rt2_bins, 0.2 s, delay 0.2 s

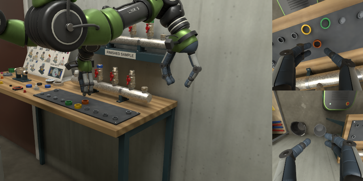R 379 -335 195, 0 0 -100, -8 100 0, 37, tips 0 -28 146, 12 27 147, -12 27 147. L 423 140 59, 0 0 -100, 36 93 0, 34, tips 0 26 146, 12 -25 146, -12 -25 146. Base. Camera -298 -688 375, 77 58 -28, 61 -79 3

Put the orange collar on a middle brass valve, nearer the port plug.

0 128 128 128 128 128 128 180 128 128 128 128 128 128 128 128 128 127 128 116 128 128 128 187 128 128 128 128 128 128 128 128 128 128 128 128
